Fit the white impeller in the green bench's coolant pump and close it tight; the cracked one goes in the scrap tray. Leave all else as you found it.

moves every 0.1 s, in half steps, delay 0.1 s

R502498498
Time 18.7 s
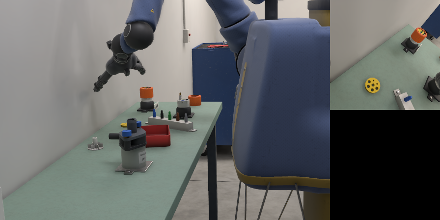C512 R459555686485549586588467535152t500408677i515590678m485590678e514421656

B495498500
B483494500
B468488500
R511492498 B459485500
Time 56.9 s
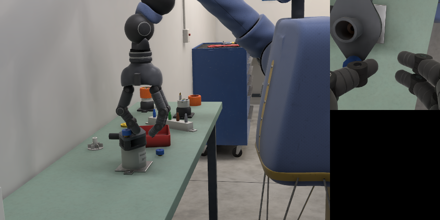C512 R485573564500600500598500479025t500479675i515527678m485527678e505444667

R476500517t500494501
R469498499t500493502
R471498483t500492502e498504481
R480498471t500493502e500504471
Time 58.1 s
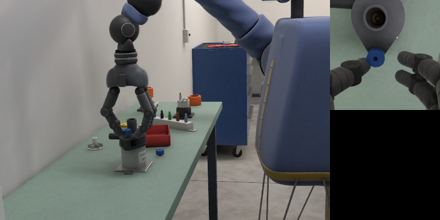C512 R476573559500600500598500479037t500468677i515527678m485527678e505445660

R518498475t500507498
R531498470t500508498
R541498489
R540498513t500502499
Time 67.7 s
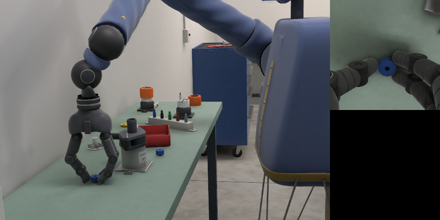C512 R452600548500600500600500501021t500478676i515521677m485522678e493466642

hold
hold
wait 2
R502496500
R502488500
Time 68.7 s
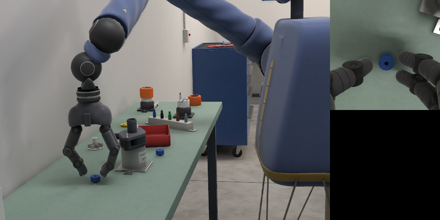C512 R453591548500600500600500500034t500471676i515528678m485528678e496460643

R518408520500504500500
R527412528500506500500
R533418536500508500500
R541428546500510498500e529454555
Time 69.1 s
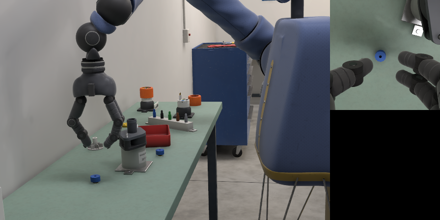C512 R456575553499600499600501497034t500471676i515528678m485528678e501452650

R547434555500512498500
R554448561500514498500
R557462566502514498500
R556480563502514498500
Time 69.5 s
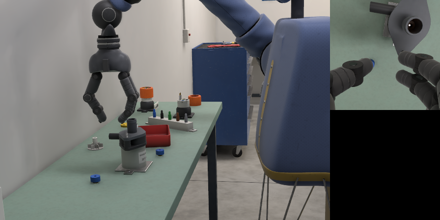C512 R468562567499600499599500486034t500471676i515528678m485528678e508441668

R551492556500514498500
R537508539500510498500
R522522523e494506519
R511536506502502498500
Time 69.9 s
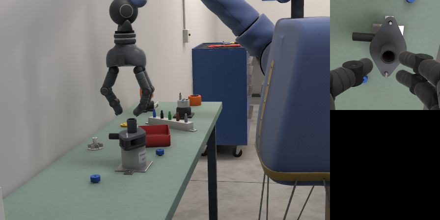C512 R475563576500600499598500479034t500471676i515528678m485528678e508440678

R504542499
R502536498
R502524500
R502510498
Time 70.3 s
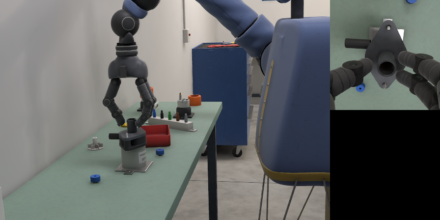C512 R476570576500600500598500479034t500471676i515528678m485528678e505443678

hold
hold
hold
Rt500506500i500494500m500494500
Rt500511500i500489500m500489500
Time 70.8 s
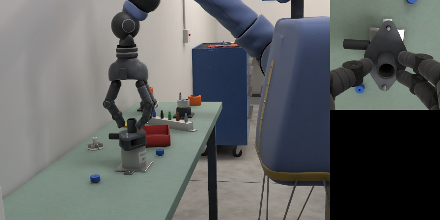C512 R476571576500600500598500479032t500472676i515527678m485527678e504444677

Rt500511500i500489500m500489500
R502498498t500501500i500499500m500499500
Rt500503498i500498499m500498499
Rt500508496i500495497m500495497
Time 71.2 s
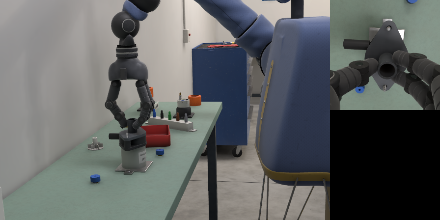C512 R476571576500600500598500479019t500479676i515521678m485520678e504444677

R502496498t500510496i500493497m500493497
R502490498t500510497i500492498m500492498
R502482498
R502470498
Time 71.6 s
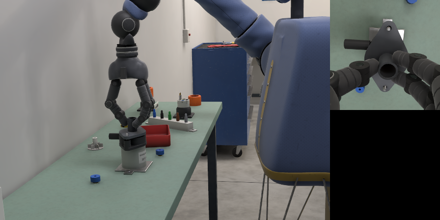C512 R476570576500600500598500479016t500481676i515519678m485519678e504444678

R502462498i500492497m500492497
R502462498
R499472504e515486505
R492484519
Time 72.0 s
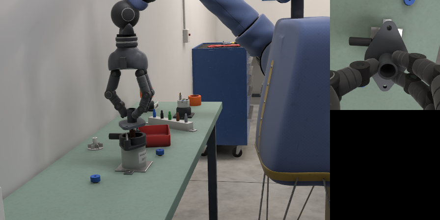C512 R476563577500600500598500479015t500481676i515519678m485518678e507441679

R483492539
R472498563
R466502581500498500500
R464508588e504502564
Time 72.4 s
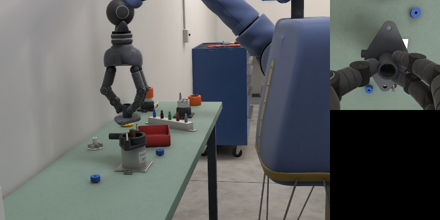C512 R471562587500600500598500479015t500481676i515519678m485518677e509440686

R465518584
R470532571
R475552558502498502500
R480568545
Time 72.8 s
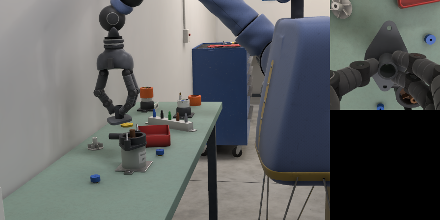C512 R464568604500600499598500480015t500481676i515519677m485518677e508441699

R484580535e468538515
R490586526e463542508
R494582519e462544506
R498568510e465540501
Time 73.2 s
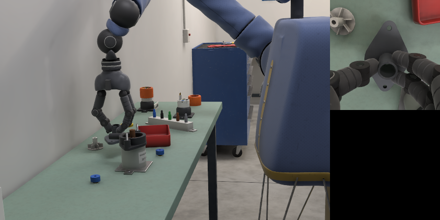C512 R460586611500600500598500481015t500481676i515519677m485518677e502449703

R499550504e474530498
R502528498e484520499
R503510497
R502500498
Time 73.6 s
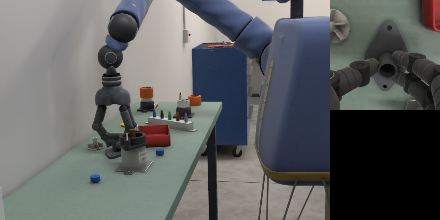C512 R460595612500600500598500481015t500481676i515519677m485518677e497455703

hold
R500500498
hold
Rt500506498i500496499m500496499
Rt500501500i500499500m500499500
Rt500499500i500501500m500501500
Rt500498500i500502500m500502500
Rt500497500i500504500m500504500
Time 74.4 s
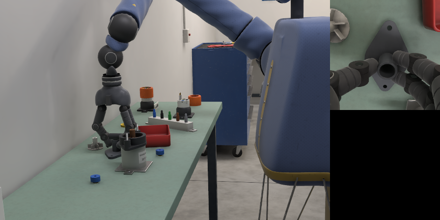C512 R460595612499600500598500481018t500479676i515520678m485519678e497455703

Rt500497500
hold
Rt500498500
Ri500501500m500501500
Rm500501500
R502492498t500499500m500501500
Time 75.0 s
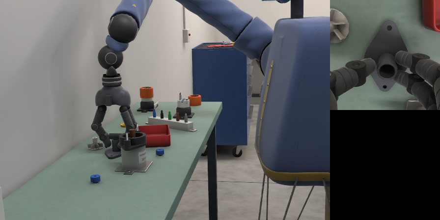C512 R460596612499600500598500481026t500475676i515524678m485523678e497456703

R502480498
R503462497m500501500
R504438491
R511422480e532462495
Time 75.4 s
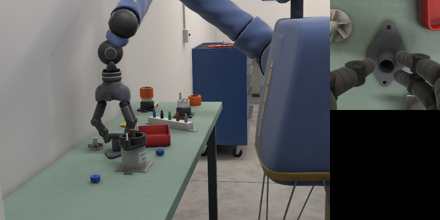C512 R460588612499600500598501481027t500474677i515524678m485524678e500452704

R520418463e531458478
R529422443e526464465
R534434428e518472455
R538448418500502498500e510480445
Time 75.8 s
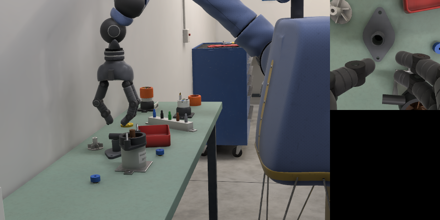C512 R465572601499600500598501481028t500474677i515524678m485524678e506444697

R542464411e503488437
R544482409e496496434
R541494415500502500500
R533502432
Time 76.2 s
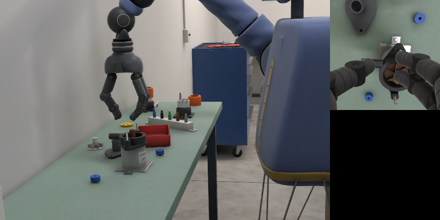C512 R473568586500600500598500479028t500474677i515524678m485525678e507441687

R521512460
R510520482
R503530495
R500534498
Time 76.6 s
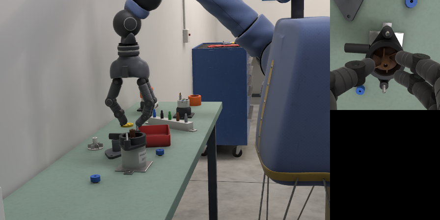C512 R477571578500600500598500479028t500474677i515524678m485525678e505443679

R502528498
R503516497
R503506497
hold
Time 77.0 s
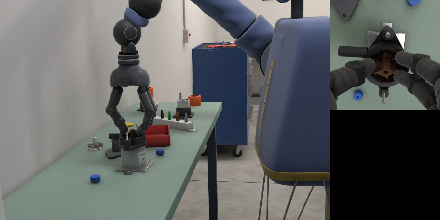C512 R476576578500600500598500479028t500474676i515524678m485525678e502446678

hold
hold
Rt500505500i500496500m500496500
hold
Rt500505500m500496500
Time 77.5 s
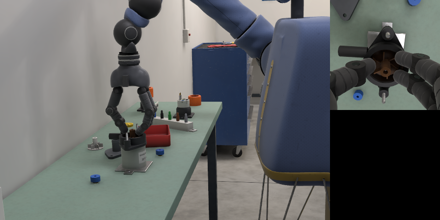C512 R476576578500600500598500479024t500476676i515522678m485523678e502446678

Rt500505500i500496500m500496500
Rt500505500i500496500m500496500
Rt500505500m500496500
Rt500505500i500496500m500496500
